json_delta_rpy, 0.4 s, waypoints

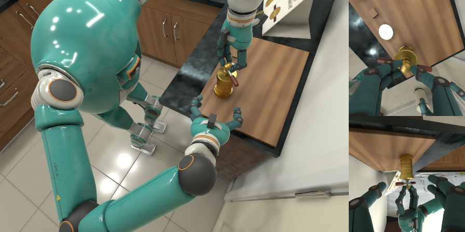R 498 -96 960, -3 89 -45, -100 -4 -1, 88, tips 0 -53 145, 12 52 147, -12 52 146. L 496 42 982, 1 0 -100, 72 -69 0, 15, tips 0 16 145, 12 -17 146, -12 -17 147. Base. Camera 519 -351 1407, -25 38 -89, 93 36 -11

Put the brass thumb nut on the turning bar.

{"right": {"thumb": {"thumb_x": 0.0, "thumb_y": -0.1, "thumb_z": -0.3}, "index": {"index_x": 0.0, "index_y": 0.1, "index_z": -0.1}, "middle": {"middle_x": 0.0, "middle_y": 0.4, "middle_z": 0.6}}, "left": {"position": {"x": -0.9, "y": -0.4, "z": -4.0}, "rotation": {"roll": 0.0, "pitch": -0.1, "yaw": -10.5}, "grip": 0.01, "thumb": {"thumb_x": 0.0, "thumb_y": -14.1, "thumb_z": -6.0}, "index": {"index_x": 0.0, "index_y": 12.8, "index_z": -4.9}, "middle": {"middle_x": 0.0, "middle_y": 13.4, "middle_z": -5.2}}, "base": {"forward": 0.0, "left": -0.2, "turn_left": 0.0}}
